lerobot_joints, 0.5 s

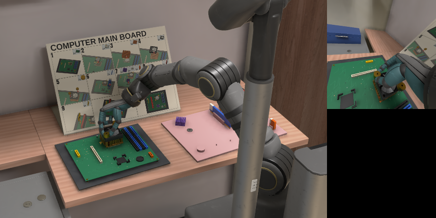R joints -35 34 -20 87 67 56 -55, 486 303 942, -37 34 -87, 68 73 -1, 4, tips 9 28 103, 15 50 106, 6 38 53. Torso joints 502. Base. Camera -779 674 1831, 78 -34 -52, -40 -92 1
{"j1.pos": -34.7, "j2.pos": 34.4, "j3.pos": -20.2, "j4.pos": 86.9, "j5.pos": 67.1, "j6.pos": 55.9, "j7.pos": -55.1, "grip.pos": 5, "thumb_x.pos": 9.3, "thumb_y.pos": 27.8, "thumb_z.pos": 102.9, "index_x.pos": 15.3, "index_y.pos": 50.3, "index_z.pos": 105.7, "middle_x.pos": 5.8, "middle_y.pos": 38.3, "middle_z.pos": 52.7, "t1.pos": 501.8, "forward.pos": 0.0, "left.pos": 0.0, "turn_left.pos": 0.0}

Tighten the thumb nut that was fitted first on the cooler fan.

{"j1.pos": -34.8, "j2.pos": 34.2, "j3.pos": -20.1, "j4.pos": 87.2, "j5.pos": 67.2, "j6.pos": 55.8, "j7.pos": -55.0, "grip.pos": 13, "thumb_x.pos": 8.6, "thumb_y.pos": 22.8, "thumb_z.pos": 102.9, "index_x.pos": 12.9, "index_y.pos": 53.3, "index_z.pos": 105.3, "middle_x.pos": 5.8, "middle_y.pos": 38.3, "middle_z.pos": 52.6, "t1.pos": 501.9, "forward.pos": 0.0, "left.pos": 0.1, "turn_left.pos": 0.0}
